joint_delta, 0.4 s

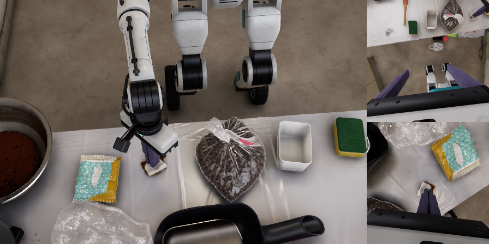R joints 71 12 -40 25 41 -89 52, 651 -280 15, 2 0 -100, -74 -68 -1, 3. L joints 136 31 -101 94 -50 100 -117, 392 126 370, 0 0 -100, 0 -100 0, 128. Torso joints 306. Camera 1117 -248 958, -51 5 -86, 8 100 0

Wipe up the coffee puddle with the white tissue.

R500500500501500499501503 L500500500499500500500500
